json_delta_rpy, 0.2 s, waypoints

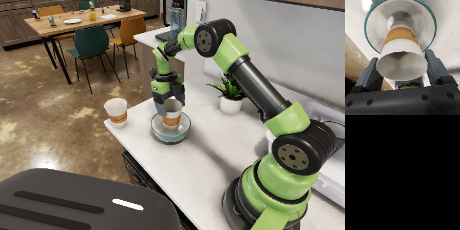R 372 -22 135, -20 0 -98, 0 -100 0, 73. Camera -6 311 531, 56 -51 -65, -67 -74 0

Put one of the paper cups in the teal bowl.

{"arm": {"position": {"x": 0.0, "y": 0.0, "z": -27.0}, "rotation": {"roll": 0.0, "pitch": -0.2, "yaw": 0.0}, "grip": 0.77}}
